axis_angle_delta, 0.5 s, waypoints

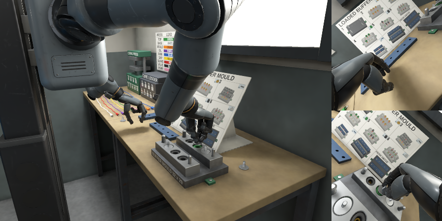R 397 -141 86, 7 6 -100, 94 34 9, 0, tips 16 38 123, 24 56 125, 6 48 123, -14 43 56. L 275 235 42, 10 -5 -99, -99 11 -10, 29, tips 17 -24 123, 26 -70 125, 6 -70 124, -13 -40 67. Base. Camera 55 -765 409, 33 89 -30, 94 -35 -3

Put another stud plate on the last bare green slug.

right position: 0.0 0.0 -0.2; rotation: -0.04 1.00 0.01 0.5; thumb: 0.3 0.9 -0.3; index: -0.1 -0.8 -0.3; middle: 0.0 0.0 0.0; ring: 0.0 0.0 0.0
left position: -6.2 12.9 0.3; rotation: 0.00 0.02 1.00 25.6; gripper: 2.9; thumb: 0.0 0.0 0.0; index: 0.0 0.0 0.0; middle: 0.0 0.0 0.0; ring: 0.0 0.0 0.0
base: 0.0 0.0 0.0
